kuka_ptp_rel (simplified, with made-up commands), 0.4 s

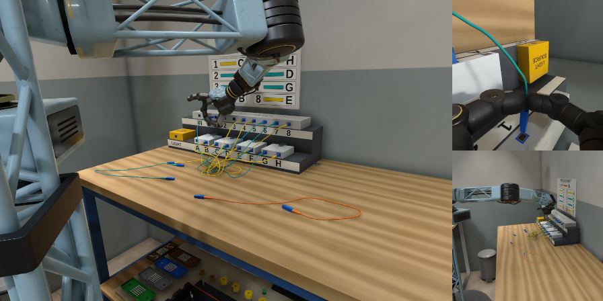R joints 79 87 74 75 -30 45 -69, 810 -424 153, 63 51 -59, 51 31 81, 0, tips 0 -13 158, 30 100 174, 0 7 161, -30 100 174. Torso joints 595. Base. Camera -366 -271 347, 94 -19 -28, -21 -98 -4

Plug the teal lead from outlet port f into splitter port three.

PTP_REL {A1 1.73, A2 4.60, A3 3.15, A4 -0.12, A5 1.73, A6 -0.98, A7 -4.40}
